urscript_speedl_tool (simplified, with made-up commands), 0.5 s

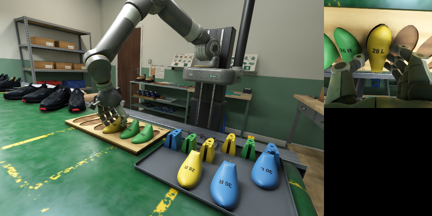R -196 262 680, 18 94 28, -84 1 54, 49, tips 0 -37 175, 30 38 177, 0 35 178, -30 29 178. Base. Camera 317, 2 26 97, 100 -7 0

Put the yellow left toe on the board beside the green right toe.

speedl(in_tool([0.003, 0.000, 0.008, 0.00, 0.00, 0.00]), a=5)
rq_move(195)
set_thumb([0.000, -0.056, 0.017])
set_index([0.000, 0.031, 0.007])
set_middle([0.000, 0.033, 0.009])
set_ring([0.000, 0.030, 0.008])
set_base([0.000, 0.000, 0.000])
